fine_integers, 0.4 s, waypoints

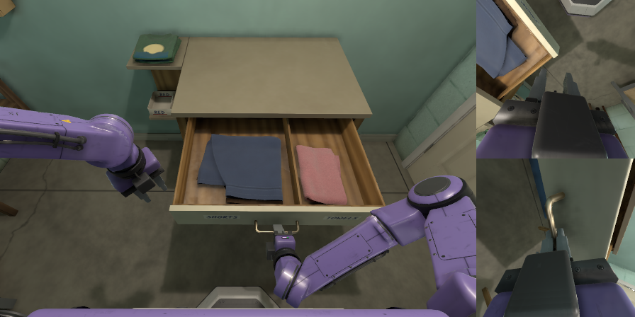R 347 -122 711, 77 0 -64, 64 0 77, 10. L 382 208 914, 6 -6 -100, -64 77 -8, 36. Base. Head 0 55. Camera 122 0 1422, 57 0 -82, 0 -100 0
34715,-12161,71082,17003,17011,7924,969,38219,20847,91356,-10560,29222,-1223,3589,0,0,0,16,9595

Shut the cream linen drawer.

39182,-12188,71152,16928,16956,7997,11,38205,20853,91360,-10560,29221,-1223,3589,-31,0,-7,16,9593
